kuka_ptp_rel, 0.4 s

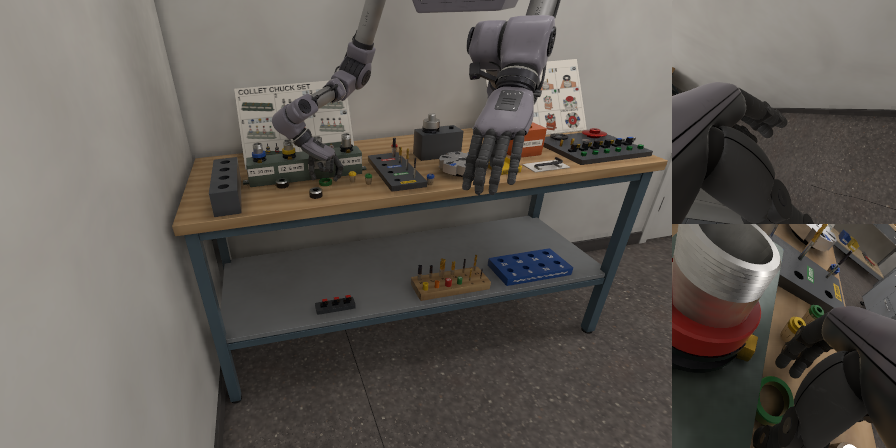R joints -8 22 92 53 -102 -118, 258 -329 847, 0 -1 -100, -51 86 0, 58, tips 15 10 125, 24 83 126, 5 83 126, -11 40 66, -27 38 59. L joints 20 -3 102 -3 -85 -1, 569 255 1085, 0 0 -100, -100 0 0, 96, tips 15 12 123, 26 -105 124, 5 -106 125, -16 -106 122, -40 -102 103. Torso joints 635. Base. Camera 1230 416 1357, -70 -51 -49, -57 82 -5

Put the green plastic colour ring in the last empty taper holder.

R: PTP_REL {A1 0.66, A2 -0.60, A3 -2.40, A4 -0.73, A5 0.93, A6 -1.77}
R: GRIP(44.8)
R: SET_thumb({thumb_x 0.1, thumb_y 5.5, thumb_z 0.0})
R: SET_index({index_x -0.6, index_y -7.3, index_z 0.0})
R: SET_middle({middle_x 0.0, middle_y -7.1, middle_z 0.1})
